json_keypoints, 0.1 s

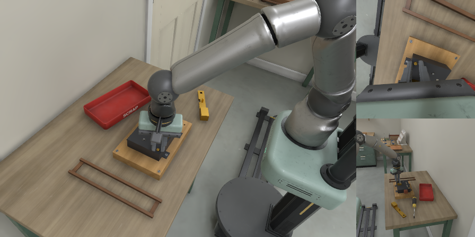R 448 350 84, 0 0 -100, 91 42 0, 15. Camera 268 756 665, 22 -66 -72, -90 -43 12
{"arm": {"points": [447.5, 350.3, 203.5, 431.6, 342.7, 83.6, 463.4, 357.4, 83.5]}}

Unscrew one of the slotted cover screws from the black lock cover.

{"arm": {"points": [447.5, 350.3, 198.7, 431.6, 342.6, 78.7, 463.3, 357.4, 78.6]}}
